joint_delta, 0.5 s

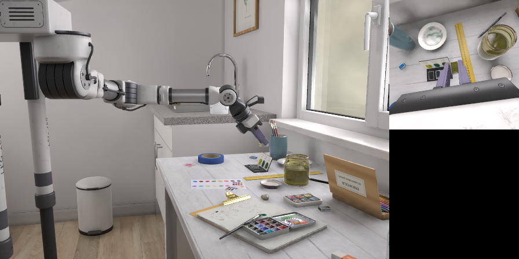R joints -78 81 89 84 112 52 -20, 849 358 129, 63 10 -77, 16 -99 0, 18. Torso joints 638. Base. Camera 482 -921 367, 9 99 -15, 100 -9 -1

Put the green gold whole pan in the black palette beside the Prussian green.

R510445483305375447777494 B500500500
